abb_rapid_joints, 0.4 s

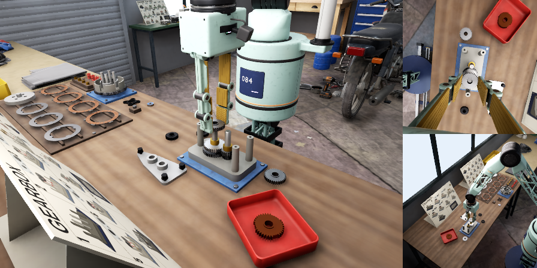R joints -22 36 119 0 26 -69, 643 243 947, 0 0 -100, 100 0 0, 46. Torso joints 159. Base. Camera 1080 636 1245, -61 -61 -50, -69 72 -3
MoveAbsJ [-21.6,35.6,118.6,0.3,26.0,-68.9], vmax, fine, tool0;
g_MoveTo 45.9;
Set_torso [158.7];
Set_base [0.0,0.0,0.0];

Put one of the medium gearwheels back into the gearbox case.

MoveAbsJ [-21.6,38.1,119.2,0.3,22.8,-68.9], vmax, fine, tool0;
g_MoveTo 36.2;
